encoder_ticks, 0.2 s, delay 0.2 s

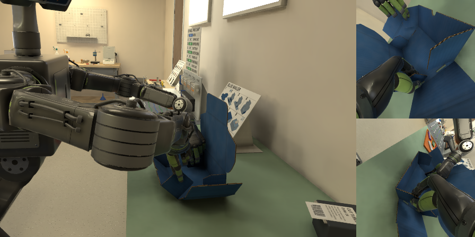R joints 88 46 -102 114 85 -41 -29, 436 -77 79, 27 -3 -96, -2 100 -4, 0, tips 16 38 124, 23 51 125, 9 51 125, -10 40 61, -21 40 55. L joints 73 43 -87 85 101 -49 -62, 534 140 29, 24 4 -97, -1 100 3, 0, tips 16 -36 124, 22 -49 125, 4 -47 122, -10 -43 53, -22 -41 51. Torso joints 447. Base. Camera 273 -841 473, 19 95 -26, 98 -18 4
3054,2569,889,3341,3016,1584,1721,0,16,38,124,23,51,125,9,51,125,-10,40,61,-21,40,55,2882,2536,1061,3015,3196,1487,1348,0,16,-36,124,22,-49,125,4,-47,122,-10,-43,53,-22,-41,51,447,0,0,2048

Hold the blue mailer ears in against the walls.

3035,2538,912,3238,3147,1548,1611,0,17,59,116,21,44,121,5,39,118,-10,41,58,-21,41,52,2861,2531,1057,2996,3205,1490,1327,0,18,-59,115,20,-39,120,5,-41,119,-10,-43,56,-21,-41,51,446,0,0,2048
